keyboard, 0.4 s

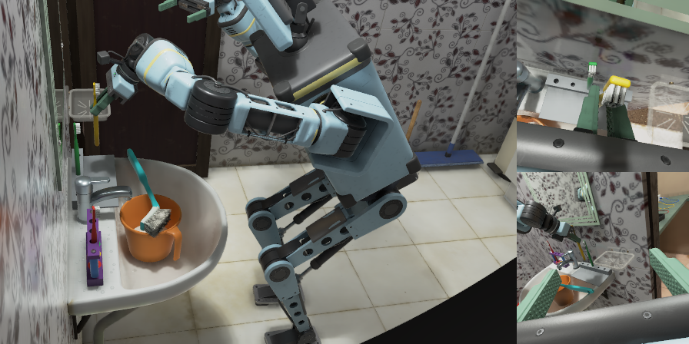R -170 700 1742, -59 7 -80, -80 2 60, 110. L -321 802 1295, -62 77 -16, -25 0 97, 11. Base. Camera 1027, 7 59 80, 99 -12 0

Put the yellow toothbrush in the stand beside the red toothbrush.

L> d32 r35 s82 x11
